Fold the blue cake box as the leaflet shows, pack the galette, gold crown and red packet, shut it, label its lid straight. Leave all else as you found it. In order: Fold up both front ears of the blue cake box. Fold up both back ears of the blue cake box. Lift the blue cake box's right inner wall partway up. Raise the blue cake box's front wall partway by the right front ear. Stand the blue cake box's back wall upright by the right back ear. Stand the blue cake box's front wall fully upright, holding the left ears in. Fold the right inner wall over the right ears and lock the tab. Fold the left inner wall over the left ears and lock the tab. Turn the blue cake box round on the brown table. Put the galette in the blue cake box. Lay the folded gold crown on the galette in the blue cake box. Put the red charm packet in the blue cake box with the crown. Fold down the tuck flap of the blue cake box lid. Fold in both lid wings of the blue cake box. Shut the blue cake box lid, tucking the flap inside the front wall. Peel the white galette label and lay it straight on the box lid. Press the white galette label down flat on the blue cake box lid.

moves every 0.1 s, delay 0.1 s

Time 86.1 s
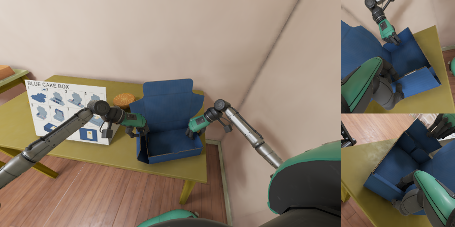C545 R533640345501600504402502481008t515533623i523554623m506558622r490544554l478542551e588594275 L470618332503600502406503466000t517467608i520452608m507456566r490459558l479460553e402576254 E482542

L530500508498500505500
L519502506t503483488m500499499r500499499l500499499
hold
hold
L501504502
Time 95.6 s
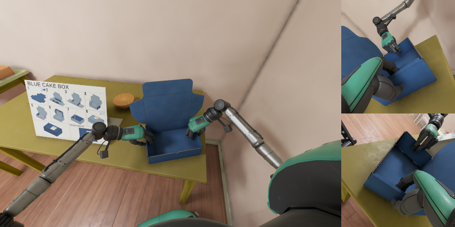C545 R533640345501600504402502481008t515533623i523554623m506558622r490543554l478542551e588594275 L474635332539591510411540479011t515462622i523436626m507435625r490458558l478459553e410589246 E482542

L501512500495500516500
L500514500495500516500t504479491i498520492m500516492r499500499
L500516500496500515500t504476488i498517494m500513495
L499519500496500512500t504475488l500499499
L498520499495500510500
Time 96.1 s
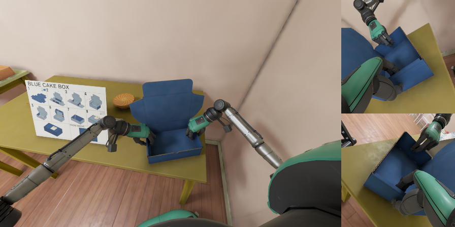C545 R533640345501600504402502481008t515533623i523554623m506558622r490543554l478542551e588594276 L473636333514599506404515477004t515460621i524441624m507440623r490457556l479459552e408584253 E482542

L497522499495500508500
L496522499496500505500
L496522498496500503500
Lt504477488i497514494r500499500
hold
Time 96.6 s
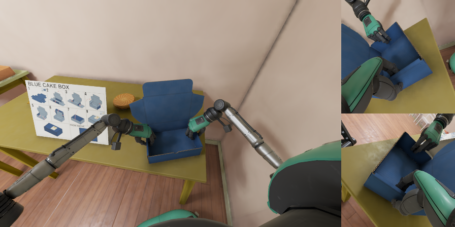C545 R533640345501600504402502481008t515533623i523554623m506558622r490543554l478542551e587594276 L473636333505600505403506477003t515459621i523441624m506440623r490457556l478458551e408582255 E482542

hold
Lt503481491i499512495m499508496r500501500
L497522497494499502500t502485494i499510497m499506498
L498522496493499502500t502488495i499508497m500505498
L497522496494500502500t502490497i499507498m500504499
L497522496495500502500t502491497m500503499
Lt502491497i500506498
